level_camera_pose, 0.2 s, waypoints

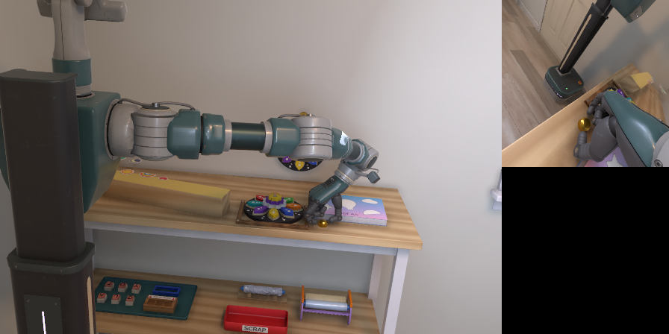R 233 635 1292, -1 100 0, -95 -1 -32, 22, tips 17 21 106, 17 72 108, 6 44 74, -10 40 66, -22 39 60. Base. Camera 639, 2 34 94, 100 -5 0
R558659573499600500405499468022t500500500i500500500m500500500r500500500l500500500 B500500500

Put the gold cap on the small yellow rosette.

R558660573499600500405499468022r500500499
